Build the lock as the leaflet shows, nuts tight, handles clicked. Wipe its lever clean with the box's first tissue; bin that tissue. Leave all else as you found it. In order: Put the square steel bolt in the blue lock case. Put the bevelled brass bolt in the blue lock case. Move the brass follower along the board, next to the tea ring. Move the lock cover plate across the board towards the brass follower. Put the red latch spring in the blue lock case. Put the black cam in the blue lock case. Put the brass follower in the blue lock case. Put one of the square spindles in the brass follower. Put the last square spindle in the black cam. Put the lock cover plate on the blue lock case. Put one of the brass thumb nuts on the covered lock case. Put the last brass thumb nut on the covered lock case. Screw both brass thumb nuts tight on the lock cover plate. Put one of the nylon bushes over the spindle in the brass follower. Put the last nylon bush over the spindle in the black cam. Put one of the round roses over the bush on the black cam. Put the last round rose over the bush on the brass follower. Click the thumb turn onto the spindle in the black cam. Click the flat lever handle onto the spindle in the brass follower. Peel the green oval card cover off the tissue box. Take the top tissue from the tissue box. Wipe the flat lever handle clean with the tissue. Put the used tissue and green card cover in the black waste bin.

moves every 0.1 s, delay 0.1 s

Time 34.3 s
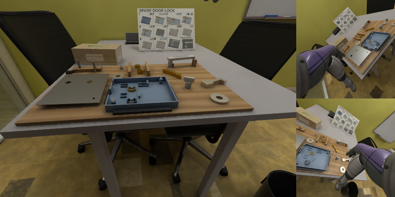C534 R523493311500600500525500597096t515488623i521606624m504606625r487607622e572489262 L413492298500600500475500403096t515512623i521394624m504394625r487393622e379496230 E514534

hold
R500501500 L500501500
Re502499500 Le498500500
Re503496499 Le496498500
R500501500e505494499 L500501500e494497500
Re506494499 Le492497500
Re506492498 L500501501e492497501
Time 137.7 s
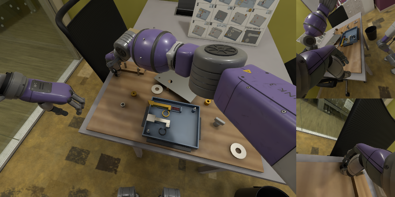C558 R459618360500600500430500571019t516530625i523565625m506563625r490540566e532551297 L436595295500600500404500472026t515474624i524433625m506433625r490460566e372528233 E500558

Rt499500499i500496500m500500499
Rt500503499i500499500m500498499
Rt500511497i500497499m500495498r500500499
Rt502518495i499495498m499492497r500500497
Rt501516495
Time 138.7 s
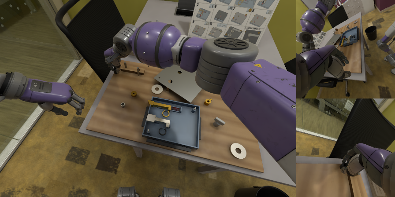C558 R460610359500600500428500569014t516533624i524564625m506561625r490540561e536548299 L436595295500600500404500472026t515474624i524433625m506433625r490460566e372528233 E500558

R526491464500489500500t501515495i499492498m500491497r500501497
R531498458499488500500t501517494i499491497m500490496
R532500456499487500500t501519493i498490497r500501498
R531501456499486500500i498489496r500501498
R531501456499486499500e543497488
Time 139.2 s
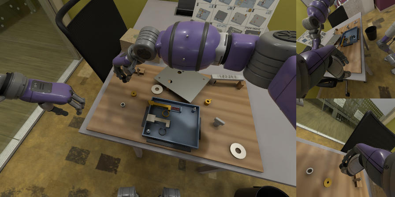C558 R475606339499600501415499553013t516534624i524564625m506559625r490542557e562544299 L436595296500600500404500472026t515474624i524433625m506433625r490460566e372528233 E500558

R531501456499487499500r500501499e540495487
R531501457499487500500e540495484
R531501456499486500500e537496482
R531501456499486500500e536495480
R531502456499487500500e533495479
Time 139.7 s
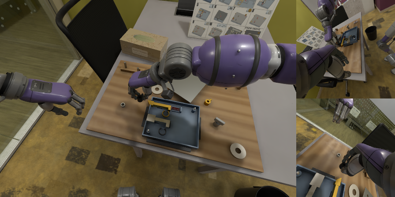C558 R492606315500600501405499530013t516534624i524564625m506559625r490543556e584543290 L436595296500600500404500472026t515474624i524433625m506433625r490460566e372528233 E500558

R531501457499487500500
R530501458499487500500
R529502460499487499500
R523509468499490499500
R515517479499493500500
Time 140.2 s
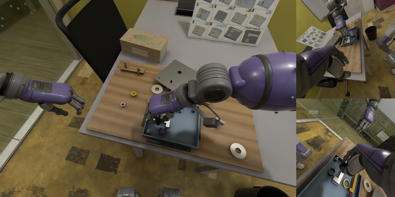C558 R509606292500600501400500507013t516534624i524564625m506559625r490543556e602540277 L436595296500600500404500472026t515474624i524433625m506433625r490460566e372528233 E500558

R507519489
R502514497
R500508500
R500503500
hold
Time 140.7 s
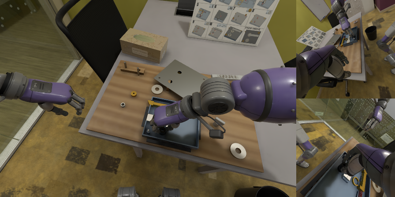C558 R511613288500600500400500503013t516534624i524564625m506559625r490543556e605543273 L436595295500600500404500472026t515474624i524433625m506433625r490460566e372528233 E500558

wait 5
Ri497488496m500493497
hold
hold
R501501501
R501501501501499501500
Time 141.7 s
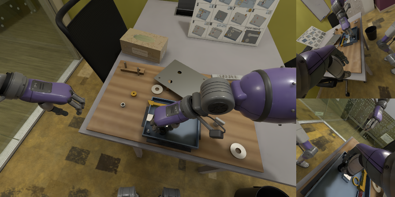C558 R511614288500600500400500503013t516534624i523564625m506559625r490543556e605543273 L436595296500600500404500472026t515474624i524433625m506433625r490460566e372528233 E500558

R501501502502499502500
R501501502502499502500
hold
hold
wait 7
R500500499500500501500
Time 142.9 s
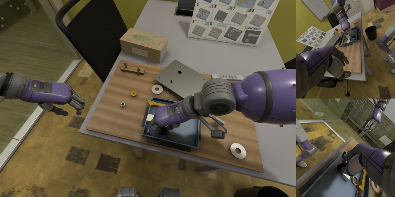C558 R512614289497600502400497501013t516534624i523564625m506559625r490543556e605543272 L436595296500600500404500472026t515474624i524433625m506433625r490460566e372528233 E500558

R500501499
R500503499
R500504500
hold
hold
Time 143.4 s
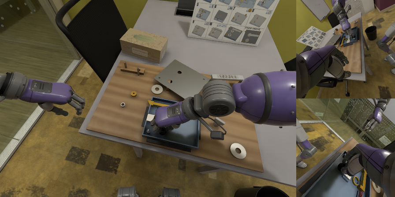C558 R512615288496600502400496501013t516534624i523564625m506559625r490543556e605544272 L436595296500600500404500472026t515474624i524433625m506433625r490460566e372528233 E500558

hold
R500503500
R500506500t500514496i499490497m500495498
Rt500505499i500497499m500498499
R500501500t500499500i500501500m500501500
Ri499502500m500502500
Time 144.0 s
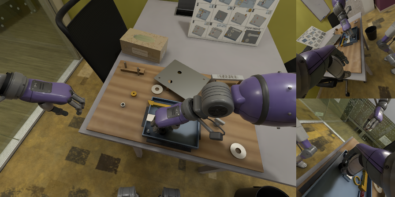C558 R512617288496600502400496501014t516533625i524564625m506559625r490543556e605544272 L436595296500600500404500472026t515474624i524433625m506433625r490460566e372528233 E500558

Rt500499499i499502500m500503500
Rt500498500i500502500m500503501
Rt500494500i500505500m500508501r500499502
Rt500493500i500506500m500511501r500499505
Ri500503500m500512501r500499505
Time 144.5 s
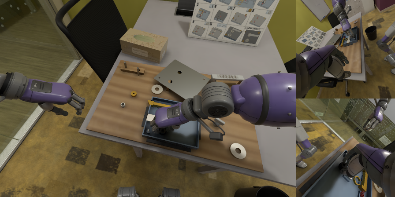C558 R512617288496600502400496501024t516528624i523570625m506564625r490542557e605544272 L436595296500600500404500472026t515474624i524433625m506433625r490460566e372528233 E500558

Rt499497500i500499500m500504500r500499506
R500499500m500499500r500499505
R500494500r500499504e501494501
R501488501500501500500e503491500
R506481504500505500500r500500501e508489494
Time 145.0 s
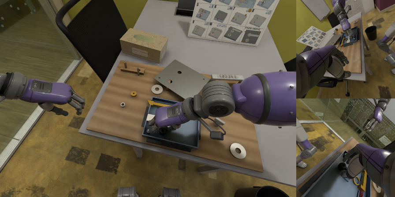C558 R512615289496600502400496501032t515524624i523570625m506570625r490540565e605544272 L436595296500600500404500472026t515474624i524433625m506433625r490460566e372528233 E500558

R514478509500509500500t500497500i500503500m500503500r500500501
R527485516499517500500t500496500i500504500m500504500
R538494523499525500500
R542499526499528499500
R542500526499528499500
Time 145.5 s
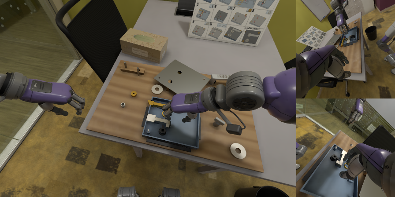C558 R525607297497600502405497532039t515520624i523574625m506574625r490540566e613538262 L436595296500600500404500472026t515474624i524433625m506433625r490460566e372528233 E500558

R544500528499529499500
R544500527499528499500
R542500526499527499500
R542500527499528499500
R539501525500526499500
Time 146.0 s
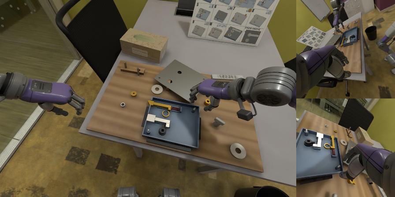C558 R549608312499600500435499576040t515520624i523574625m506574625r490540566e620535249 L436595296500600500404500472026t515474624i524433625m506433625r490460566e372528233 E500558

R533502520500521500500
R520505512500513500500
R508509506500506499500
R502507502
hold
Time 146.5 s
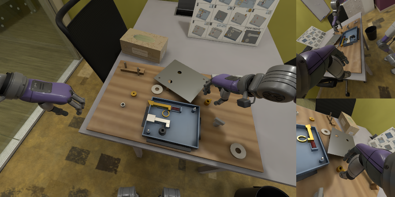C558 R561610319500600500459500591040t515520624i523574625m506574625r490540566e620535246 L436595296500600500404500472026t515474624i524433625m506433625r490460566e372528233 E500558

R500500500500500500500
hold
R499500500
Re500496502
hold
hold
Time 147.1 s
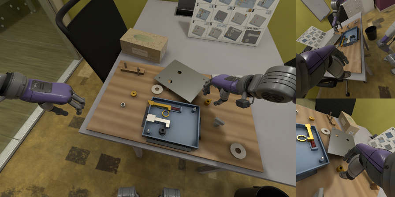C558 R561610319500600500459500591040t515520624i523574625m506574625r490540566e620535247 L436595296500600500404500472026t515474624i524433625m506433625r490460566e372528233 E500558

hold
R500504500
R499508500500501500500
R498512500
R499515500t500504500i500498500m500497500
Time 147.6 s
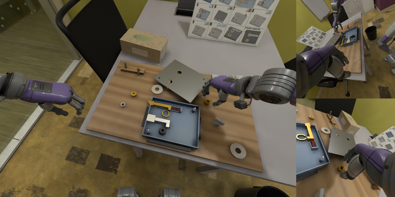C558 R561613319500600500459500591040t515520624i523574625m506574625r490540566e620535248 L436595296500600500404500472026t515474624i524433625m506433625r490460566e372528233 E500558

R500513500t500506500i500495500m500495500
R500510500m500495500
R500505500t500505500i500496500m500495500
Rt500504500i500496500m500495500
Rt500504500i500496500m500495500
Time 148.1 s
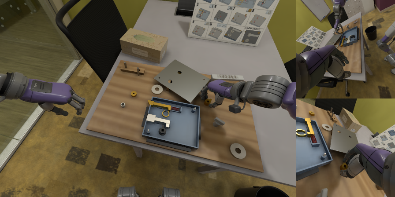C558 R561618319500600500459500591027t515527624i523568625m506568625r490540566e619538249 L436595296500600500404500472026t515474624i524433625m506433625r490460566e372528233 E500558

Rt500504500i500495500m500495500
Rt500504500i500495500m500495500
Rt500504500i500495500m500495500
Rt500499500i500495500m501500500
Rt500505498i500498499m500498498
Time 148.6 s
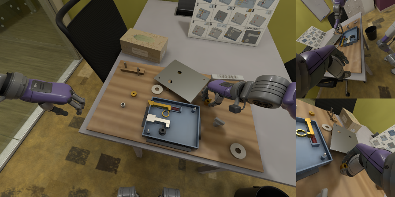C558 R561618319500600500459500591017t515530625i524562626m506561626r490540566e619538249 L436595296500600500404500472026t515474624i524433625m506433625r490460566e372528233 E500558

Rt501514496i499496498m500494497r500500497
Rt502517495i499496498
R500499500t502514496i499495498m500494498r500500497
R500493500i499493498m499493497r500500497
R499485500t501513496r500500497
